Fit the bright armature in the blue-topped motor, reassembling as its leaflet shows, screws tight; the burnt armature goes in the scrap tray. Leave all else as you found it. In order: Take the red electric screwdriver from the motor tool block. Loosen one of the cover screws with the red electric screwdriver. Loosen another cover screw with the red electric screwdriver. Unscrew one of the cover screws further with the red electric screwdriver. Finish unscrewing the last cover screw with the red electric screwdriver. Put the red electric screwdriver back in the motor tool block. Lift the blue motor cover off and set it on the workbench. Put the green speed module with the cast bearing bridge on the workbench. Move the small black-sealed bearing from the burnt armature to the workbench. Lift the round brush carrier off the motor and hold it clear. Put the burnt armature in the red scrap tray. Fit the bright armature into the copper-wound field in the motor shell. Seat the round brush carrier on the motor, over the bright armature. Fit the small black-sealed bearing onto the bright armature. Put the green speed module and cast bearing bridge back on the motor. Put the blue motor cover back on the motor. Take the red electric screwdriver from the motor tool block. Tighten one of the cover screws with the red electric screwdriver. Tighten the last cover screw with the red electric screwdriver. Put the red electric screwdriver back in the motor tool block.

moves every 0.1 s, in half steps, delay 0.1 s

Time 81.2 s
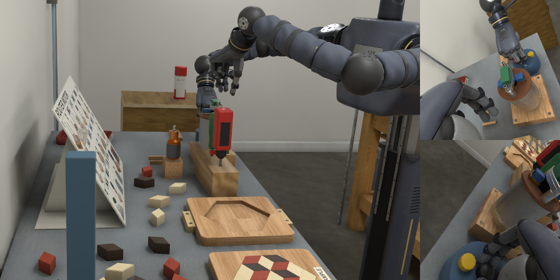C516 R507612664501600500517500401017t514527624i524559625m506560625r490543556l478542551e554547742 L517565594500600500552500415033t514477624i524430625m507430625r490460566l479461559e588540526

Rt500497500i500504500m500504500
Rt500493500i500512500m500509500r500499502l500499501
Rt501495500i500510500r500496504l501498505
Rt501499500r500499505l500499504
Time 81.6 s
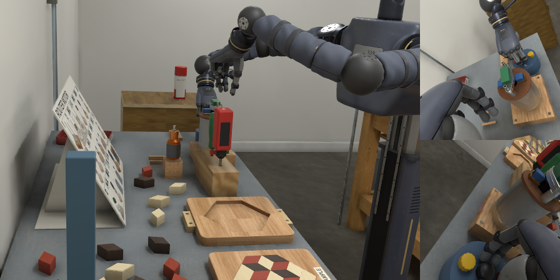C516 R507612664501600500517500401027t514523624i524564626m506565626r490543556l478542551e554547742 L517565594500600500552500415033t514477624i524430625m507430625r490460566l479461559e588540526

Rt500502500r500499503l501498504
Rt500502500r500500502l500499504
R500490500r500500502l501499504
R500470500r500500502e500484502
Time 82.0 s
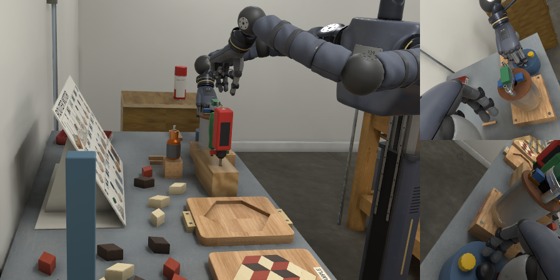C516 R507612664501600500517500401034t515522624i524571626m506571625r490541561l479539556e554547742 L517565594500600500552500415033t514477624i524430625m507430625r490460566l479461559e588540526

R500448498500502500500r500500502
R502428494500506500500r500500502l500500501
R502424486500514500500r500500502
R500434478500526500500r500500502
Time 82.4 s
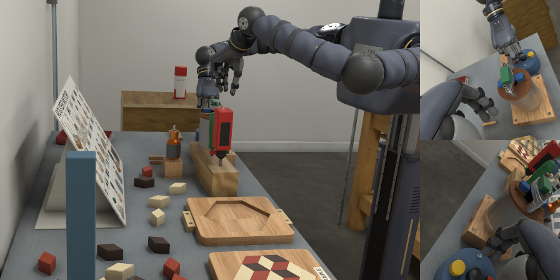C516 R507602664501600500515500401033t515522624i524571626m506571625r490541564l479539559e554543743 L517565594500600500552500415033t514477624i524430625m507430625r490460566l479461559e588539526

R503446472500532500500
R503448470500534500500
R503448470500536500500
R503448470500536500500
